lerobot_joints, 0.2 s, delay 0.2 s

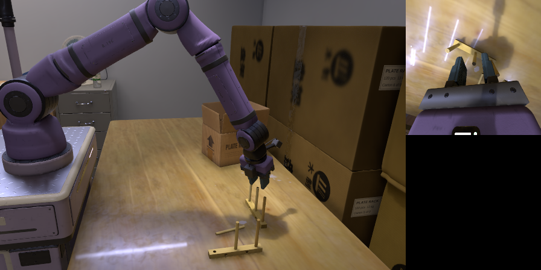R joints 7 54 -7 96 54 25 84, 914 -168 129, 28 20 -94, 59 -80 0, 33. Camera 546 -993 605, 19 92 -34, 98 -20 2
{"j1.pos": 7.1, "j2.pos": 53.8, "j3.pos": -7.2, "j4.pos": 96.2, "j5.pos": 54.2, "j6.pos": 25.5, "j7.pos": 84.2, "grip.pos": 35}

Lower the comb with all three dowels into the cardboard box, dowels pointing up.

{"j1.pos": 8.7, "j2.pos": 56.8, "j3.pos": -4.8, "j4.pos": 95.7, "j5.pos": 56.0, "j6.pos": 22.7, "j7.pos": 81.3, "grip.pos": 32}
